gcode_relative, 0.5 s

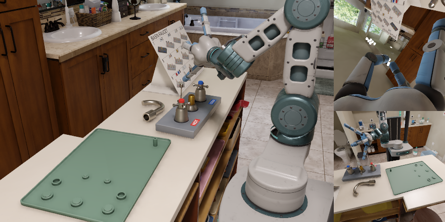R 401 -436 295, 67 -74 -2, 72 65 26, 8, tips 0 -14 158, 124 0 138, 0 13 158, -124 0 139. Base. Camera 83 696 589, 31 -85 -43, -94 -34 -1

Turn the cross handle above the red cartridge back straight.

G91 G1 X23.9 Y4.1 Z-17.2 A11.1 B10.9 C1.8 S35.7
M100 (thumb) 0.0 -13.8 0.7
M100 (middle) 0.0 14.0 -0.3
